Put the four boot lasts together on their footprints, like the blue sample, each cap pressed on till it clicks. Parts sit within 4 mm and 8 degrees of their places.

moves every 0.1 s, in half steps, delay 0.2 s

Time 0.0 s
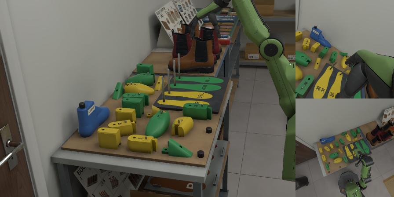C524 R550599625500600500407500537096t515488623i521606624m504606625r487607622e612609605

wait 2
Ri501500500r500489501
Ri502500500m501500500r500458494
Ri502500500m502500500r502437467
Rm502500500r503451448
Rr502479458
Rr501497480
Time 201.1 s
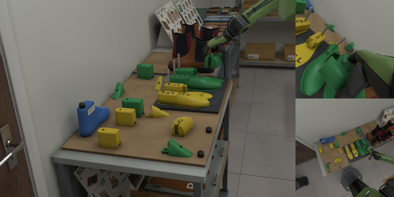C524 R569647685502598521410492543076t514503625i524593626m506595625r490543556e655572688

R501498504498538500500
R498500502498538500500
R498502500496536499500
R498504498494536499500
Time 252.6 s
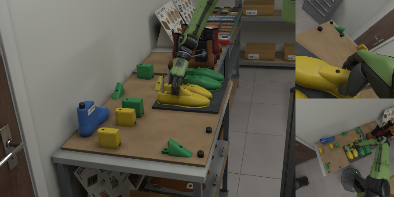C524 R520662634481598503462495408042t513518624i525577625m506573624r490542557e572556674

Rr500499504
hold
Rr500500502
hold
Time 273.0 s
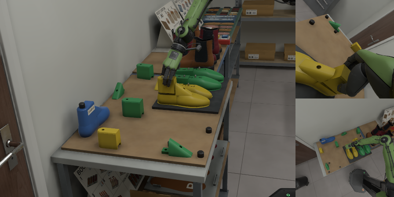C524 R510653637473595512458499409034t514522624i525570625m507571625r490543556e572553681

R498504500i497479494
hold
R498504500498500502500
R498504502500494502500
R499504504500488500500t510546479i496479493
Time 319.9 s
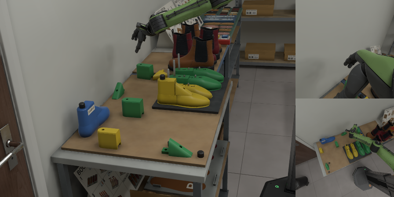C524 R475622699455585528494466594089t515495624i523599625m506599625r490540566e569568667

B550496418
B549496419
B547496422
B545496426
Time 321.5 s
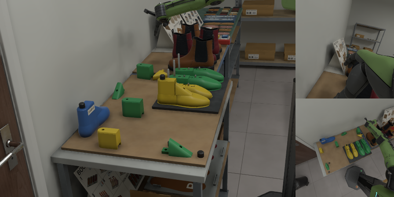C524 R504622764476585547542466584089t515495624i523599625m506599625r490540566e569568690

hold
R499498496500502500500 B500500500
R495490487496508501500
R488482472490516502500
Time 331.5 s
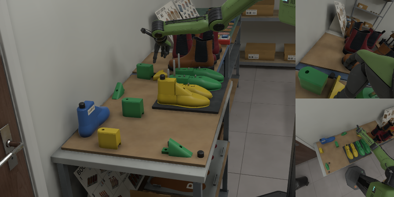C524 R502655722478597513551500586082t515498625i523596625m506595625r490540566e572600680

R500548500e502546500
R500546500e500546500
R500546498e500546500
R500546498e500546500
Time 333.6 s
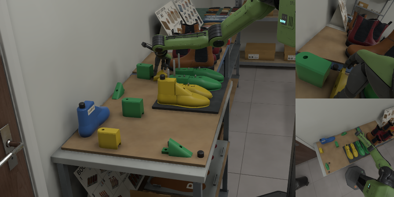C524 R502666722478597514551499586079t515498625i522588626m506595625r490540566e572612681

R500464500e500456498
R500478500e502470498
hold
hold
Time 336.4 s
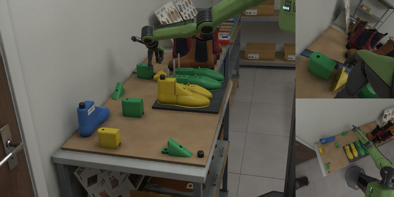C524 R497660718495600505548499588089t515495625i523599625m506599625r490540566e556594671

R526524528495498493500
R520516517
R509506506498500498500
R502502502
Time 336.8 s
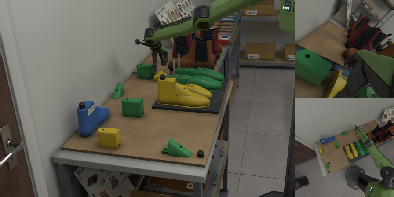C524 R502665724500600500547500588089t515495625i523599625m506599625r490540566e554591671

hold
hold
R497498494502500500500
R494496489
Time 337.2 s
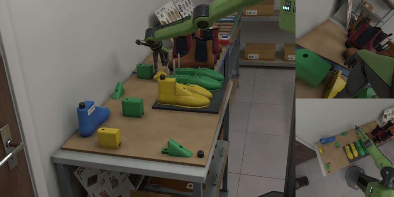C524 R503665724500600499547501588089t515495625i523599625m506599625r490540566e554590671

R493494483
R493494485502500500500
R496498491
hold
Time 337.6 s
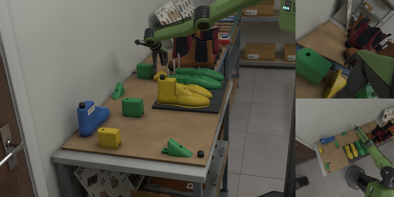C524 R501664722500600501547499588089t515495625i523599625m506599625r490540566e555592671

hold
hold
R500504498
R500518498e500518500
R500534500e500536500
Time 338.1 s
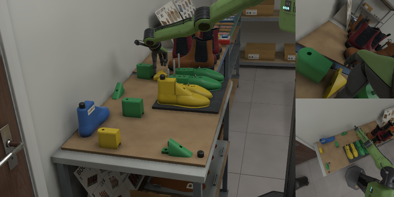C524 R501664721500600501546499589089t515495625i523599625m506599625r490540566e555593670

R498546500e500546500
R498546502e500546500
R500538500e500540500
R500522498e500524500
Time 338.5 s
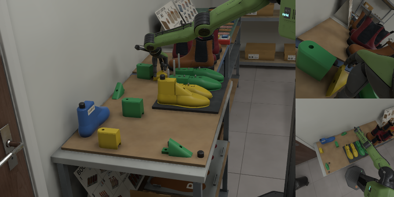C524 R501673721500600501547499588090t515495625i523601625m506599625r490540566e555601671

Ri500494502
Ri499492503
Ri499490503
Ri499488503
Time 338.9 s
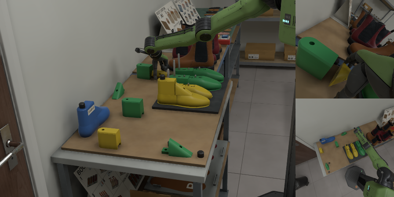C524 R501674722500600503547498588093t515495625i525606624m506599625r490540566e556605671

Ri499486503
Ri498486503
Ri498486503
R498518498i498487503
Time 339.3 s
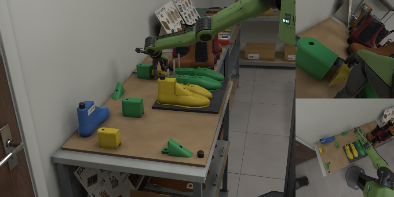C524 R501674722500600503547497588091t515495625i525602625m506599625r490540566e556605672

Ri498487502
hold
R495514497i498488502
R495502497e488474490
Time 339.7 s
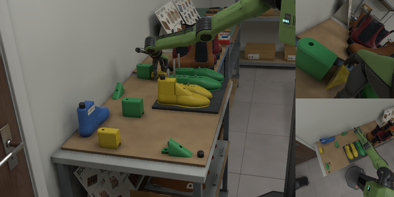C524 R502673722500600504547497588089t515495625i523598625m506599625r490540566e556605672

R495482497e488456492
R495464497e490444492
R497456496i500496501e493446495
R500460498i501505499e495452497
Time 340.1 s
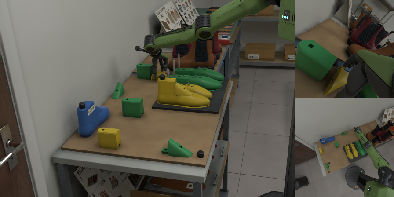C524 R501670722501600502547498588084t515495625i522589627m506599625r490540566e555599671

R500476500i501509498e498468498
Ri501509498
hold
hold
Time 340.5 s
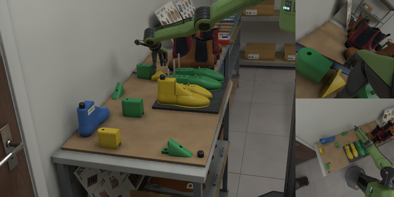C524 R501664721500600501547499589088t515495625i523597626m506599625r490540566e555592670

hold
R502496500
R503486507500508500500
R507474515500514500500
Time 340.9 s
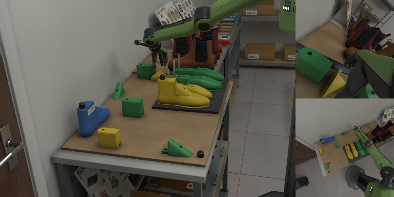C524 R501664721500600501547499588089t515495625i523599625m506599625r490540566e555592671

R510460518498520500500
R512456520498524500500
R511462516500520500500
R510476510500514500500
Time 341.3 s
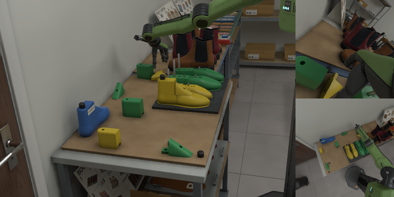C524 R503657725500600500558500581089t515495625i523599625m506599625r490540566e552587672

R505486505
hold
hold
hold
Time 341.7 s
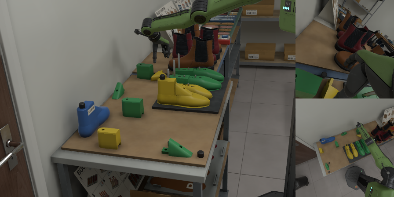C524 R504653726500600500563500577089t515495625i523599625m506599625r490540566e552585673

R494498491500496500500
R487496484500492500500
R484496481500492500500
R486494482500492500500
R486494482502492500500
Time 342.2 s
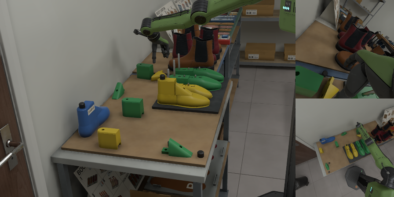C524 R502653724500600500560500580089t515495625i523599625m506599625r490540566e552586673

R488494482502492500500
R493496487
hold
hold
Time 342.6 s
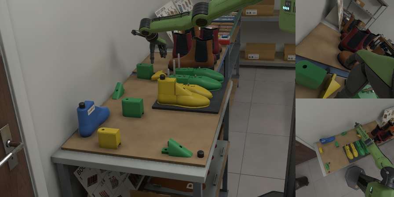C524 R499652721500600501556499583089t515495625i523599625m506599625r490540566e553588672

hold
R500504500
R500516500e498512498
R500530498e498530500
R498544498e500542498
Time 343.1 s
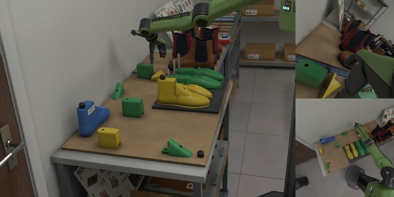C524 R499652721500600501556500583089t515495625i523599625m506599625r490540566e553589672

R498554500e500546498
R498554500e500546498
R500550500e500546498
R500546500e500546500
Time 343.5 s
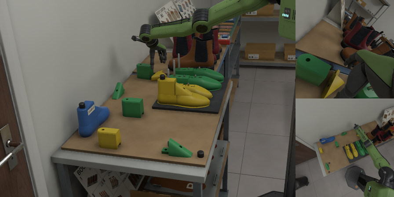C524 R499662720500600500556500583089t515495625i523599625m506599625r490540566e553599672

R500546500e500544500
R500544500e500544500
R500534500e500542502
R498522498e500528502
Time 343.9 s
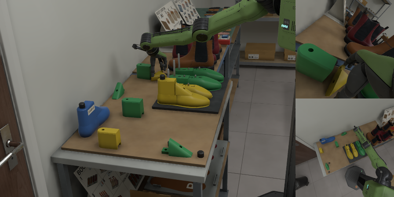C524 R499672721500600500556500583090t515495625i523600625m506599625r490540566e553609672

Ri500494502
Ri499491503
Ri499489503
Ri499486504
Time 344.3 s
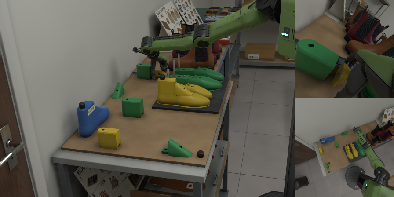C524 R500674721500600502556498583093t515495625i525607623m506599625r490540566e554613673

R495514497i499484504
Ri498483504
Ri498483504
Ri498483503
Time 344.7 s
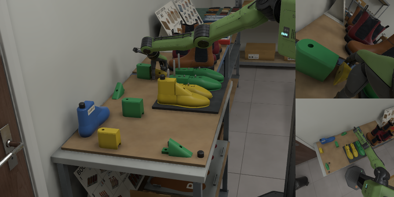C524 R500674721500600503556497583092t515495625i525605624m506599625r490540566e554613673

Ri499484503
Ri499486502
hold
R493512497e488482490
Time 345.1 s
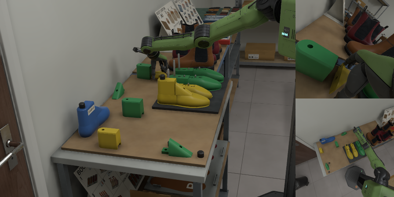C524 R500673721500600503556497583089t515495625i524599625m506599625r490540566e554613673

R493498497e488468490
R491480498e488454492
R493460497e491448496
R497442496i500497500e494446499
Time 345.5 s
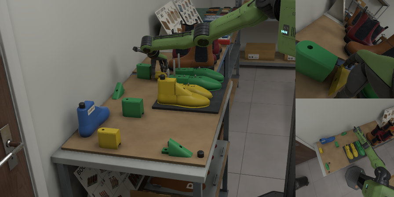C524 R500671721501600502556498583085t515495625i523590627m506599625r490540566e554609672

R500442500i501507499e496446501
R500450500i501511499e498450500
R500456500i501510499e498452498
R500456500i500505499e498454500
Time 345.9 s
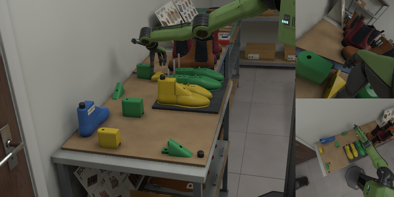C524 R499660721501600501556499583087t515495625i523594627m506599625r490540566e553598672

R502454500e500452500
R502456500e500454500
R502466500e499456496
R502482500e499472496
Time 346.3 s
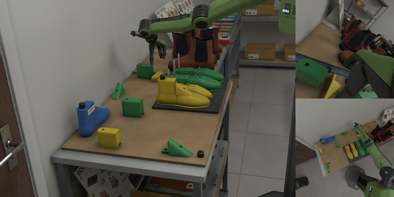C524 R499650721500600501556499583089t515495625i523598626m506599625r490540566e553588672

hold
hold
hold
hold
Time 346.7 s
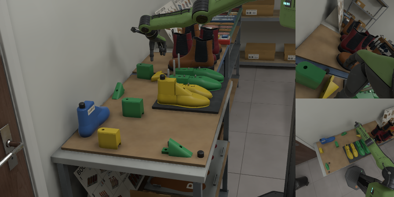C524 R499648721500600500556500583089t515495625i523599626m506599625r490540566e553585672

hold
R502514502503504506500
R505532505508510511500
R509546506511516514500
R514548509513518516500
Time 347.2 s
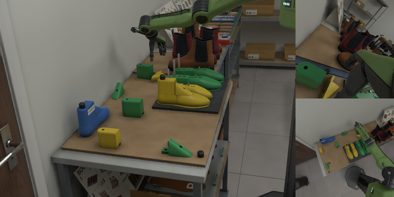C524 R499650721498600502558500582089t515495625i523599626m506599625r490540566e553586672

R516550511516518517500
R518548509514518518500
R513538506511514514500
R511524504506510509500
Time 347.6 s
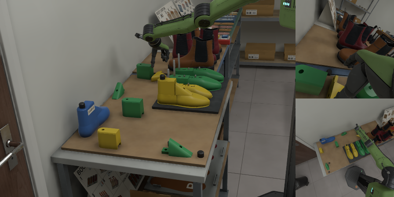C524 R502661724487598513568499574089t515495625i523599626m506599625r490540566e556591671

R505512503
R502502502500502502500
hold
hold
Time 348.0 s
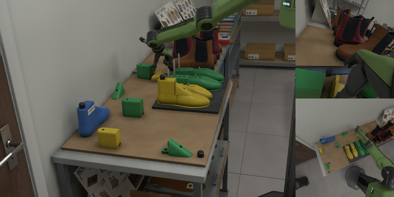C524 R503665725482597517572501569089t515495625i523599626m506599625r490540566e557592670

R500500500
hold
R495494497497496496500
R490482492495490493500
R486470489491484487500
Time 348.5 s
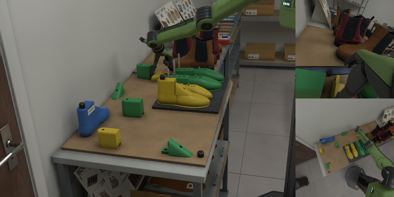C524 R503665724483597517571501570089t515495625i523599626m506599625r490540566e557592670

R483462487489480484500
R483458487486478482500
R483456485486476482500
R485462487489478484500
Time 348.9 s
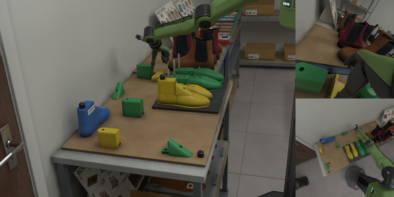C524 R500658722492599507561499579089t515495625i523599626m506599625r490540566e555589671

R490472490492484489500
R495484495495492495500
hold
hold
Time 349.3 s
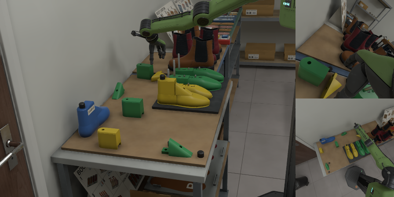C524 R498652719500600500551500586089t515495625i523599626m506599625r490540566e554586671

R500500500500500500500
hold
R500502500
R500514500e500516500
R500532498e500534500
R500548498e500544498
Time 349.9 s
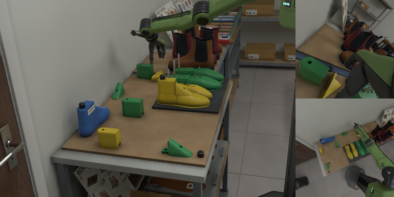C524 R498654719500600500551500586089t515495625i523599626m506599625r490540566e553587671

R500554500e500544498
R500552500e500544498
R500546500e500546500
R498544500e500544500
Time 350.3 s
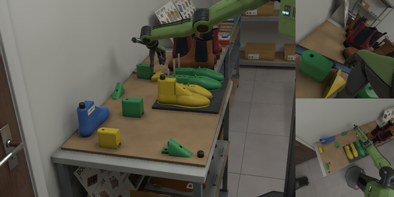C524 R499664719500600500551500586089t515495625i523599626m506599625r490540566e553597671

R500544500e500544500
R500536500e500542502
R500520500e500530502
hold
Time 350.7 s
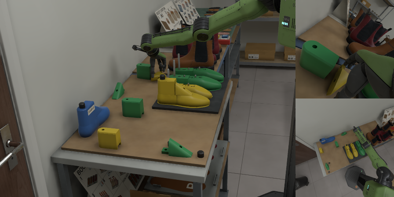C524 R499672719500600500551500586090t515495625i523601625m506599625r490540566e553607671

hold
Ri501496501
hold
Ri500495501
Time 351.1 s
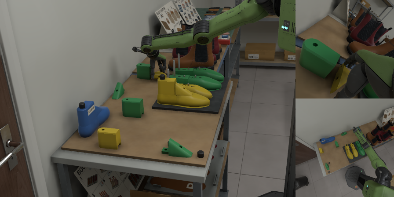C524 R499673719500600501552499586090t515495625i524601625m506599625r490540566e554608671

R498498498i500495501
R498486498i500495501e498480498
R498468498e498460498
R500452498e498450498
R502444500i500501500e498450500
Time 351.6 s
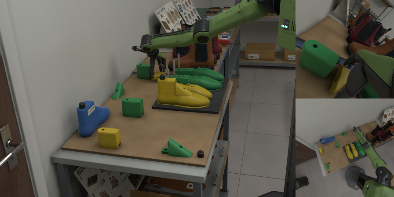C524 R498669719500600500551500586088t515495625i524596626m506599625r490540566e554604671

R502444500i500502500e498450502
R500452500i500502500e500452500
R500468500e500458498
R502486500
